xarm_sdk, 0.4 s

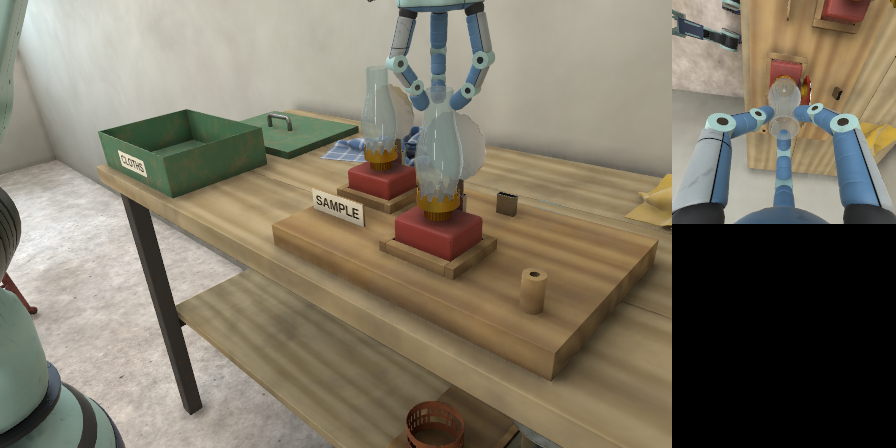R 460 -100 236, -1 0 -100, 97 -23 -1, 27, tips 0 -21 146, 19 11 146, -19 11 147. Base. Camera 47 -516 370, 48 76 -44, 82 -56 -8
arm.set_servo_cartesian([459.8, -100.4, 236.1, -179.4, 0.1, 76.9])
arm.set_gripper_position(163)
arm.move_thumb(0.0, -21.3, 146.3)
arm.move_index(18.8, 10.9, 146.2)
arm.move_middle(-19.0, 10.8, 146.5)
base.move(0.0, 0.0, 0.0)

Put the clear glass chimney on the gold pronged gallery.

arm.set_servo_cartesian([459.8, -100.4, 232.1, -179.4, 0.1, 76.9])
arm.set_gripper_position(193)
arm.move_thumb(0.0, -25.0, 146.5)
arm.move_index(21.6, 12.4, 146.3)
arm.move_middle(-22.0, 12.3, 146.6)
base.move(0.0, -0.2, 0.0)
